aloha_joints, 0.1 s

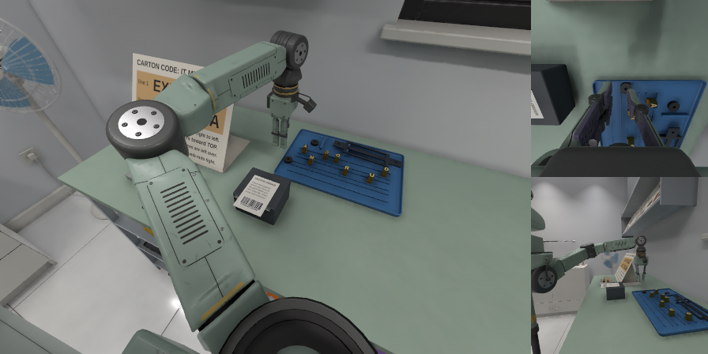R joints -62 108 85 84 73 97 72, 756 171 921, -1 0 -100, 100 -10 -1, 24. Torso joints 588. Base. Head 21 46. Camera 231 28 1318, 64 24 -73, 35 -94 0
[-1.080, 1.878, 1.488, 1.472, 1.269, 1.687, 1.248, 0.20, 0.588, 0.000, 0.000, 0.000, 0.360, 0.811]

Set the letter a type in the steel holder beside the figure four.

[-0.923, 1.845, 1.543, 1.347, 1.308, 1.653, 1.223, 0.20, 0.588, 0.000, 0.000, 0.000, 0.360, 0.811]
